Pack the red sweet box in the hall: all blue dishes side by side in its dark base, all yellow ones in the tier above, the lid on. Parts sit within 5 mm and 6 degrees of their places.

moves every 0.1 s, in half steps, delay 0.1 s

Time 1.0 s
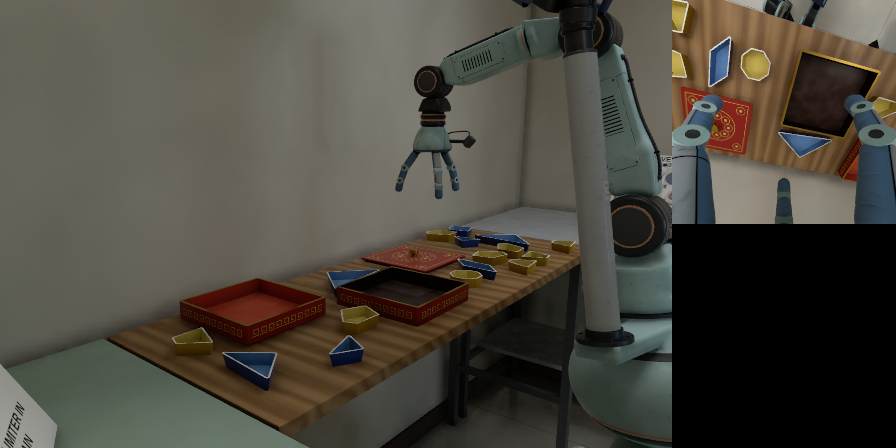C512 R552551592500600500416500446142t500418647i571541647m429541647e619469540

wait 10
B500502502
B501507507
B503513513
B505520520
B506525526
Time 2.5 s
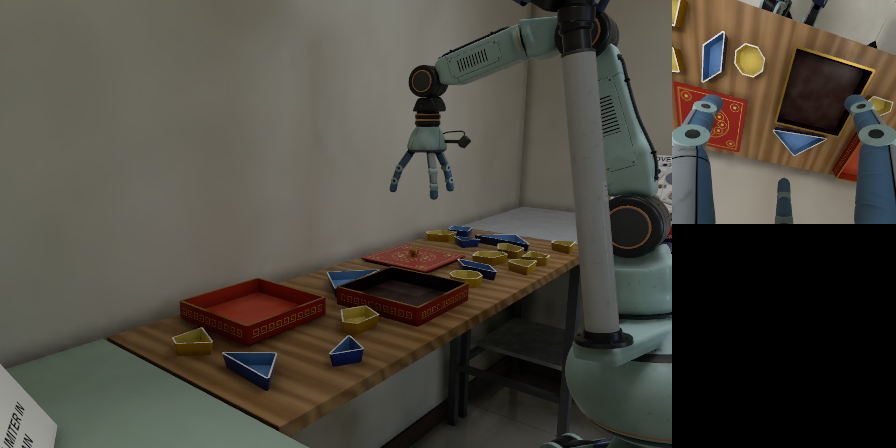C512 R546551589500600500417500444142t500418647i571541647m429541647e616469538

B506529530
B506532533
B506534535
B507534535
B507533534
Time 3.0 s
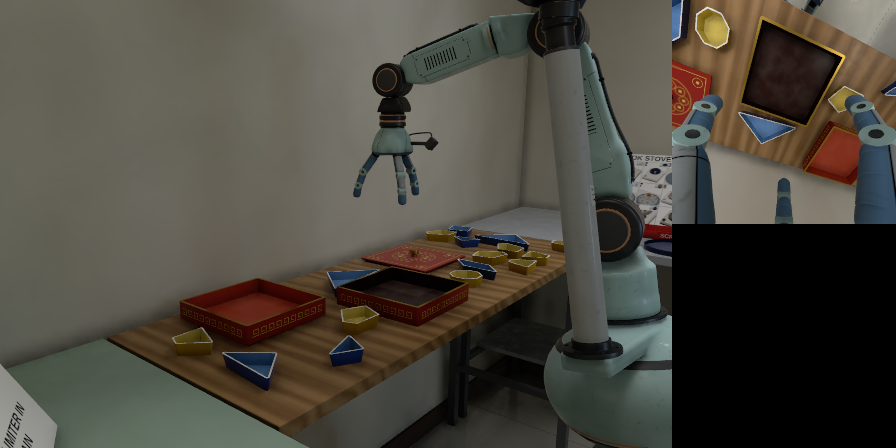C512 R520551569500600500425500433142t500418647i571541647m429541647e595469528

B506530531
B505527528
B505522523
B504517517
B502510510
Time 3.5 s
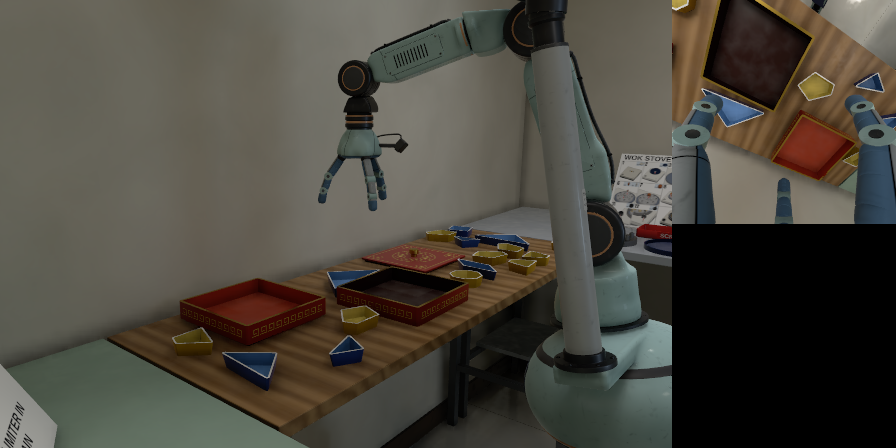C512 R504551552500600500432500427142t500418647i571541647m429541647e582469519

hold
hold
hold
hold
hold
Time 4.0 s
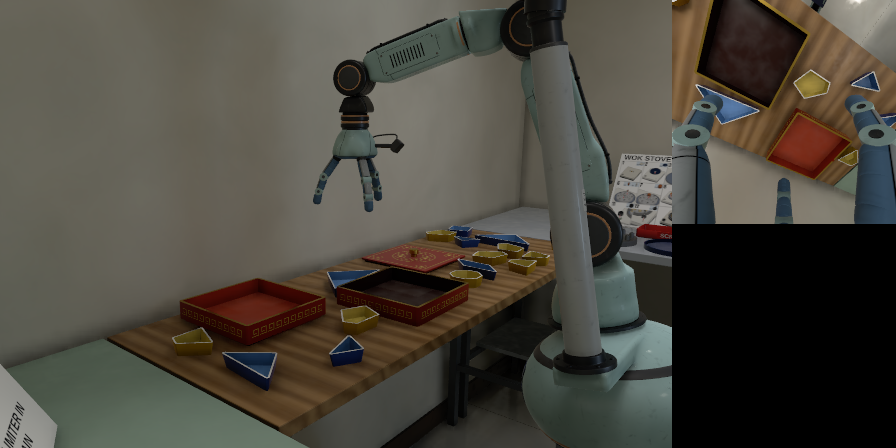C512 R503551551500600500433500426142t500418647i571541647m429541647e582469518

hold
R499500498t500501500i499500500m501500500
R492500485t500512500i490494500m510494500
R480500468502502499500
R465500445t500510499i491495499m509495499
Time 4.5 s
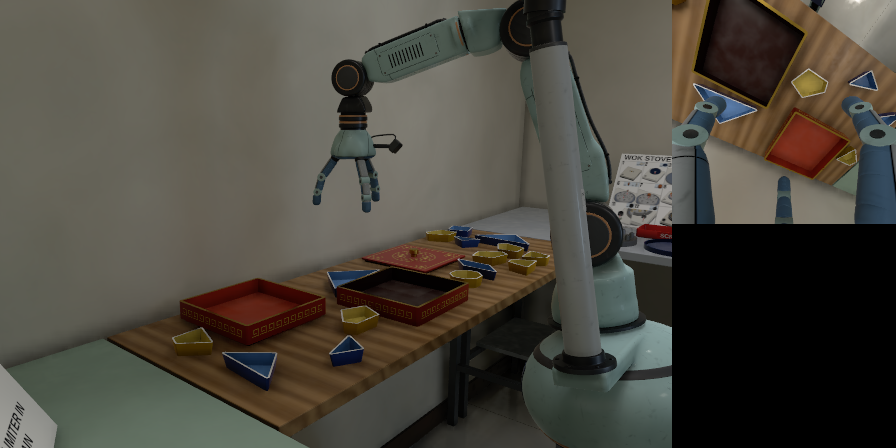C512 R502551549500600500432500426134t500425647i565537647m435537647e581469518

R452500425503502497500t500507499i491495499m509495499
R445500413503504497500t500506500i490495500m510495500
R437502404503504497500t500506500i490494500m510494500
R436504400503504497500t500506500i489494500m511494500
R436508400503504497500t500507500i490494500m510494500
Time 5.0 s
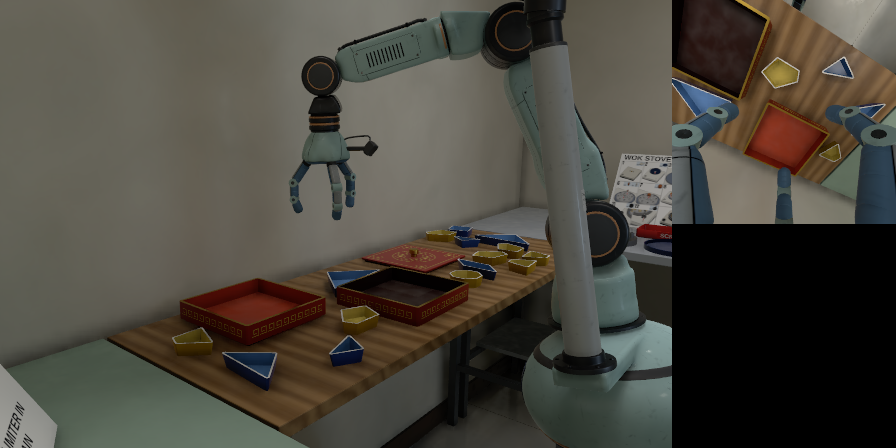C512 R485552523504600504430506429101t500438646i549528647m451528647e569473514

R436514398503502497500t500508500i490494500m510494500
R436520400503502497500t500508500i490494500m510494500
R437526402502504499500t500509500i490494500m510494500
R439534405502504499500t500509500i490494500m510494500
R442544408503504497500t500511500i490494500m510494500
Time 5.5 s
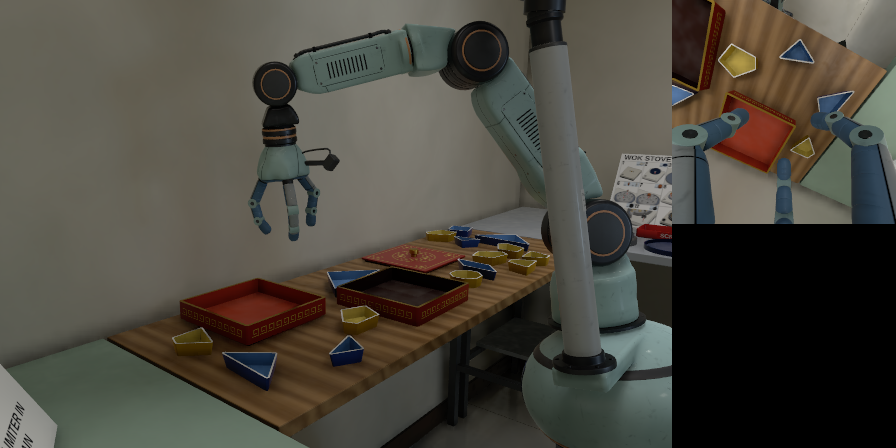C512 R468558496508599508428512431069t500451646i534520647m466520647e549484504

R443554412t500512500i489494500m511494500
R446570417501502498500t500512500i489494500m511494500
R453582427502502499500t500512500i489494500m511494500
R462594442502502499500t500512500i494496500m506496500
R471600455t500512500i495497500m505497500
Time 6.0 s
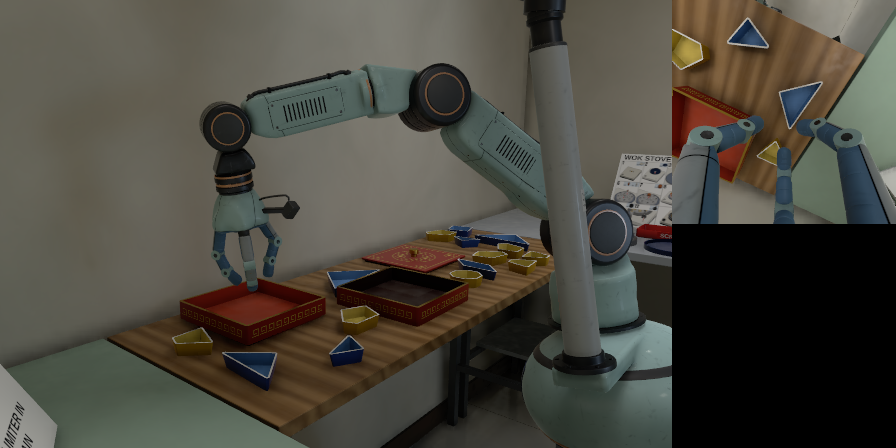C512 R455578475512599511427516434034t500469647i519511647m481511647e531503491

R481594472t500512500i496498500m504498500
R489582487t500503499i494496498m506496498
R495560495t500510496i484490492m516490492
R499542498t500503499i496498498m504498498
R500520500t500509497i492496496m508496496
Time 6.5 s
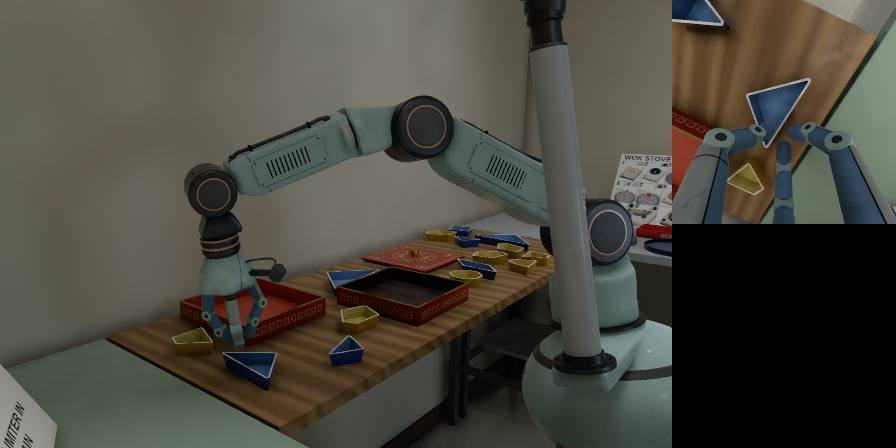C512 R452598471512599511427516434006t500483644i507504642m493504642e525512488

R500506500500502500500t500499502i508505504m492505504
Rt500498502
R500500500500500500500
hold
R502506501500498500500
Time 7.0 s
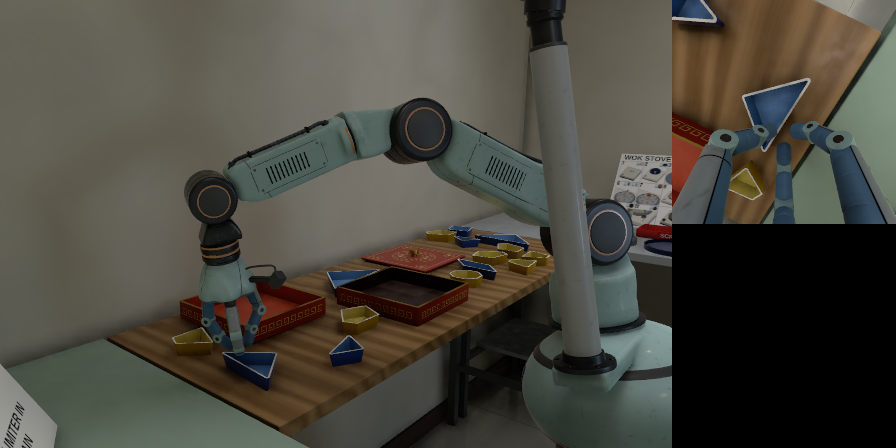C512 R452599471512599511426516434018t500482646i515508646m485508646e525513488

R506516502
R504526501
R502530501
R502534501
R500534500
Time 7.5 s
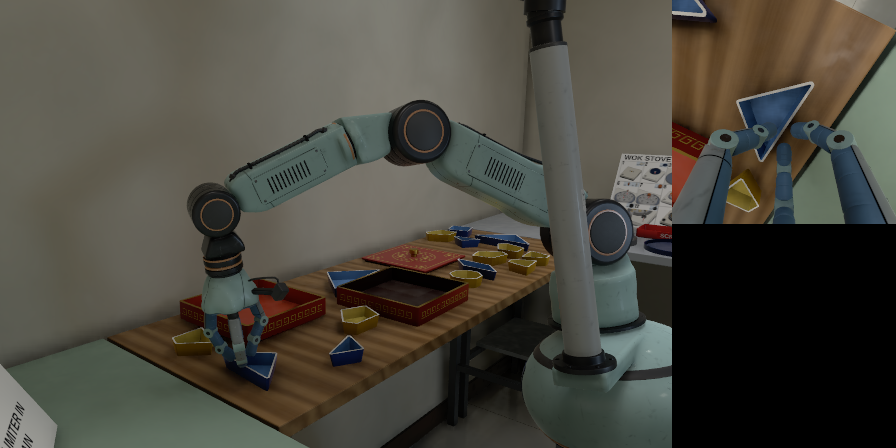C512 R453605471512599511427516434019t500482646i515509646m485509646e524514488

R500524500
R500516500
hold
hold
Rt500505500i496498500m504498500
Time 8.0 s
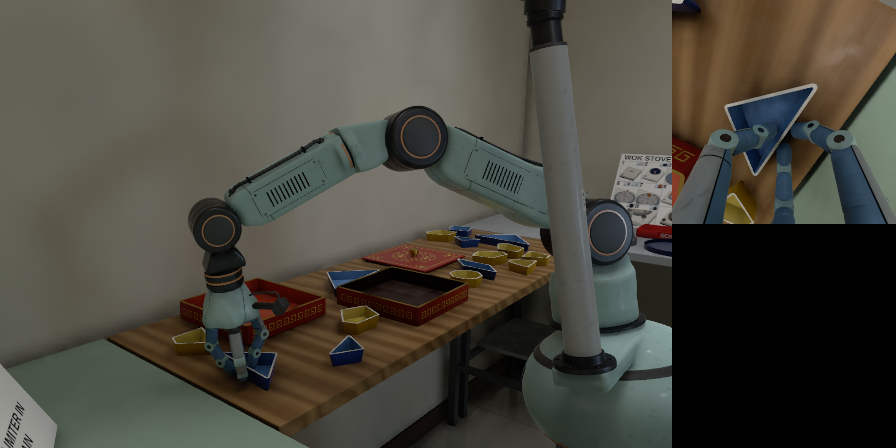C512 R453609471512599511427516434019t500482646i515509646m485509646e524516487

hold
Ri496498500m504498500
Rt500505500i496497500m504497500
Ri496497500m504497500
Rt500505500i496497500m504497500
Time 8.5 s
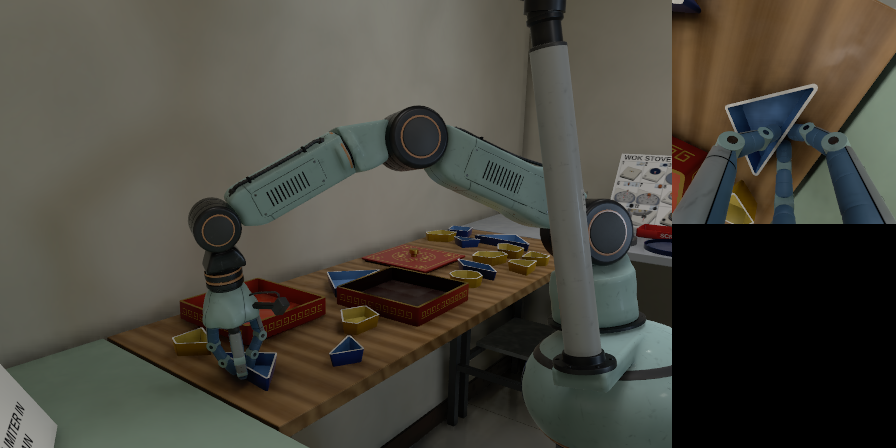C512 R453609471512599511427516434008t500488647i510506647m490506647e524516487

Rt500499500i495497500m501500500
Ri495497500
Rt500505498i495497497m505496497
Rt500515493i487492490m515491491
Rt500522488i479487482m523486483
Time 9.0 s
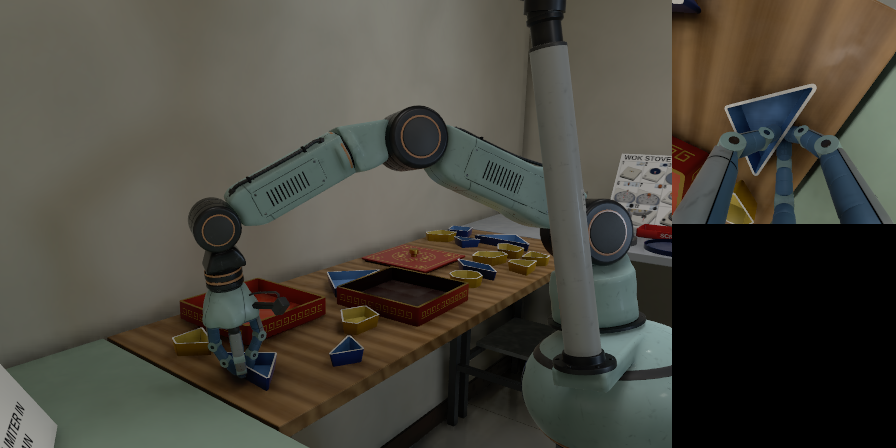C512 R453609471512599511427516434001t500490647i506504646m493505646e524516487

R500498500t500522486i477485480m525485480
R505484505t500521487
R515466514500502500500
R535456538500506500500i477485480
R558456563500512500500
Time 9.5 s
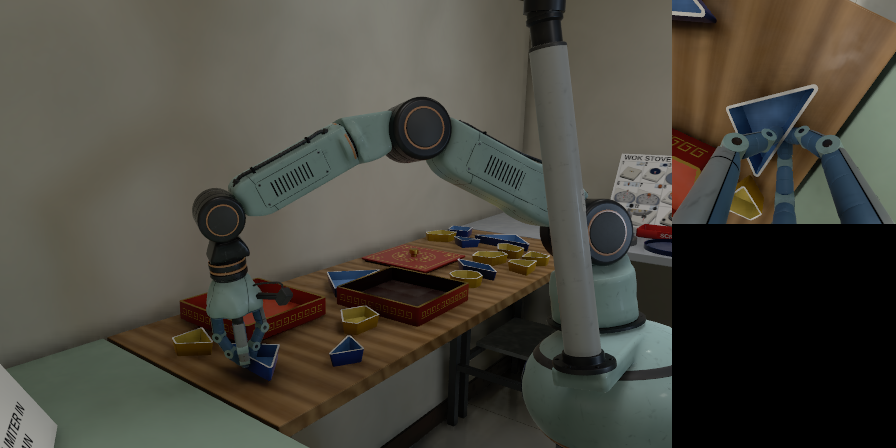C512 R456604475512599510425516435000t500491646i505504646m495504645e527508491

R574462580500516500500
R582472588501518498500
R583480591501518498500
R585486591501518498500
R589490592501518498500
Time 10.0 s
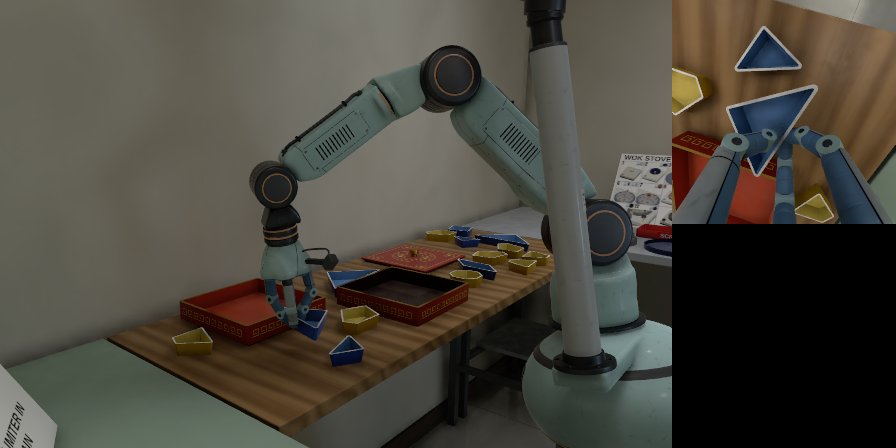C512 R476597496513599508417515447000t500491646i505504646m495504645e540491503

R589492592501518498500
R586494589501518498500
R589496592501518498500
R590498590501518498500
R590500590501518498500
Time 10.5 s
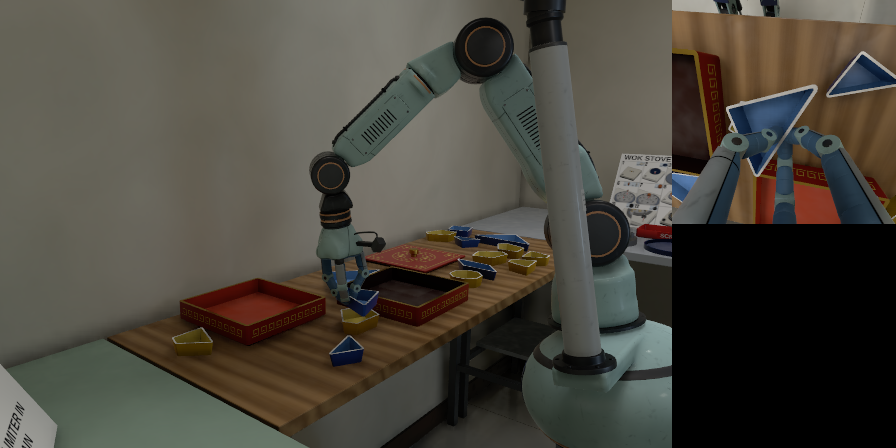C512 R501595521514599506409515462000t500491646i505504646m495504645e558478514

R590500590502518499500
R590500588502518499500
R591500587501518498500
R590500588501518498500
R590500588502518499500
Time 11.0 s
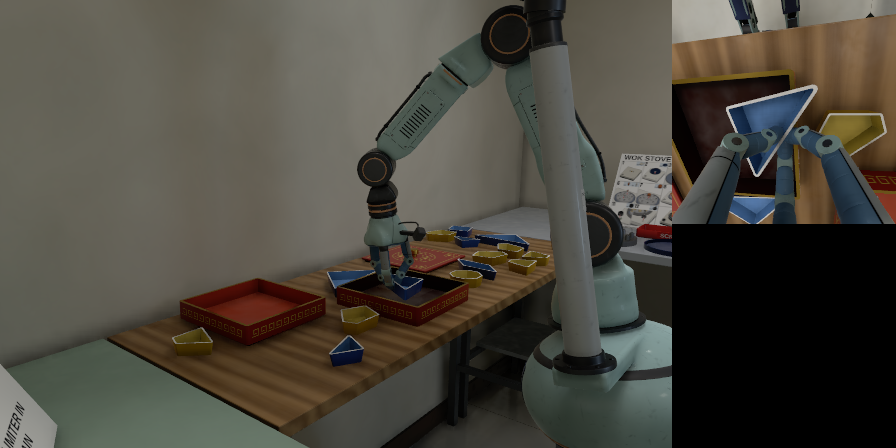C512 R528595547515599502403515480000t500491646i505504646m495504645e576471521

R589500586502518499500
R577500575502514499500
R565500565503512497500
R547504548501510496500
R532506534501506498500
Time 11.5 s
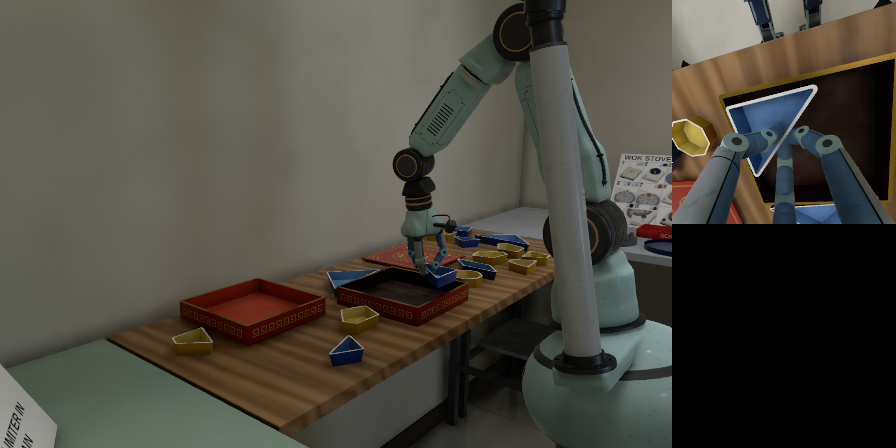C512 R548595566515599501401515493000t500491646i505504646m495504645e582470524

R514504516
hold
hold
hold
R499502502502502499500
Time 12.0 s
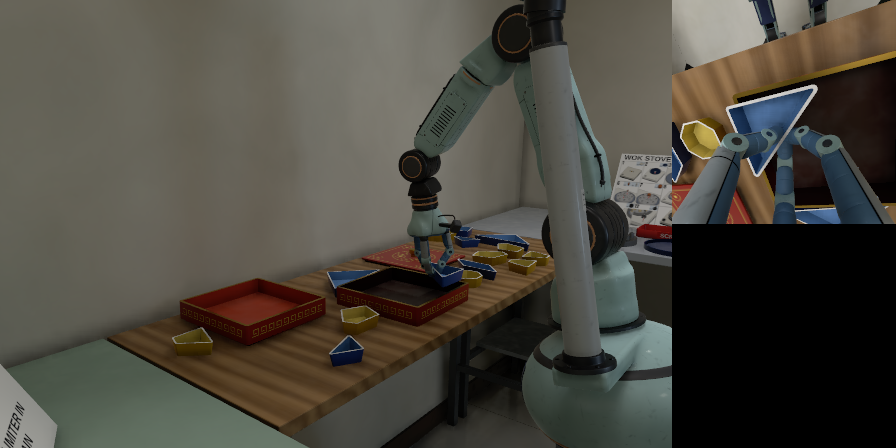C512 R550596568516599501401516494000t500491646i505504646m495504645e582470524

R499504502
R500508500
R500512500
R500518500
R500522500
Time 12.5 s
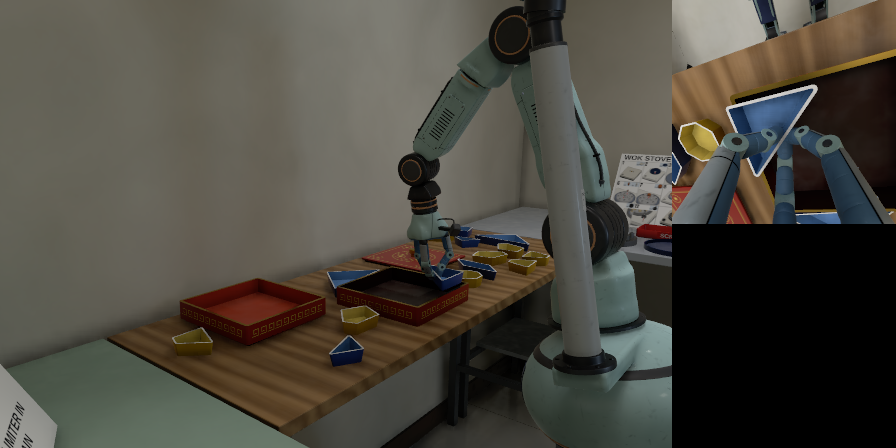C512 R550599568516599502401516495000t500491646i505504646m495504645e581471526

R502526501
R504528501
R504524501
R504520499
R502514499
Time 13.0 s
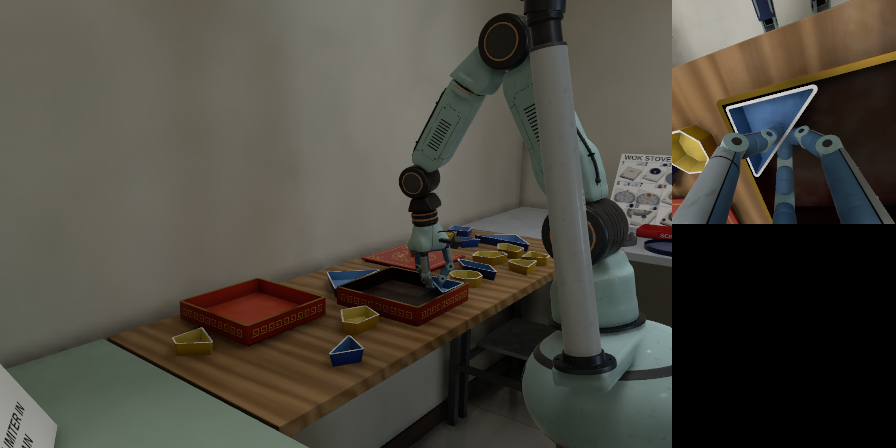C512 R551606568516599502401516495000t500491646i505504646m495504645e577473530

R500506500
R500502500
hold
hold
Rt500516491i482489487m518489487
Rt500506497i493496496m506496496
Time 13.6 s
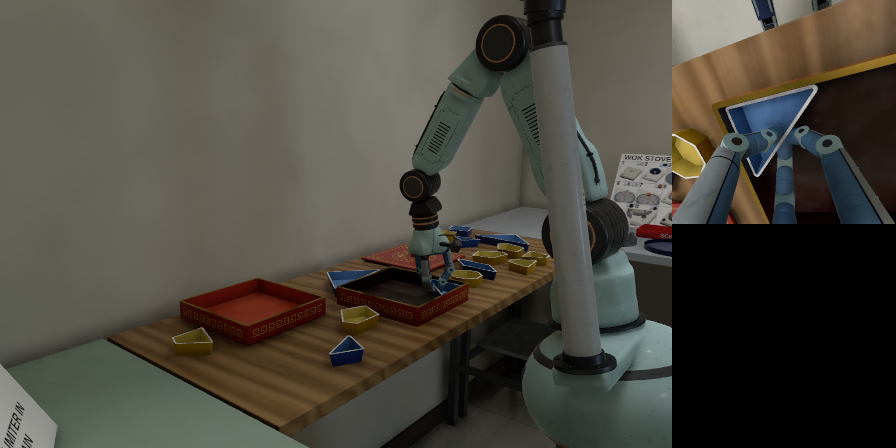C512 R551607568516599502401516495000t500491646i505504646m495504645e576474530

Rt500499500i501500500m499500500
Rt500497500i503501500m497501500
Rt500495500i504502500m496502500
Rt500492499i508504500m493503500
Rm493503501
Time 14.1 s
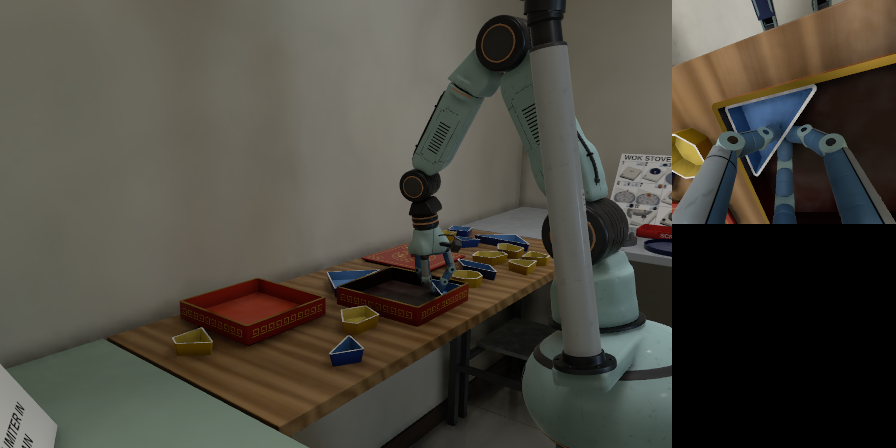C512 R551607568516599502401516495007t500486647i508506646m491506646e576474530

Rt500497500
hold
R498500501i502500500
R496498501m499500500
R498490499m499500500
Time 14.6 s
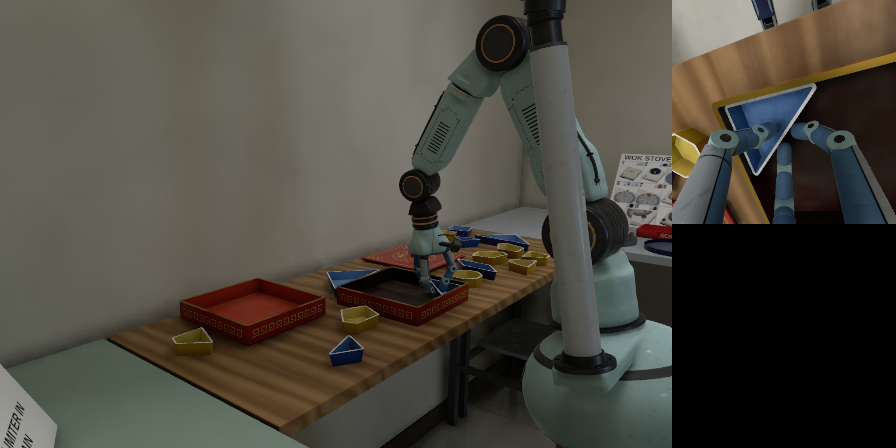C512 R551606568516599502401516495019t500482646i515509646m485509647e576474530

R500480500
R500470500
R503464503498504499500
R514468518498522499500
R526476536500540500500
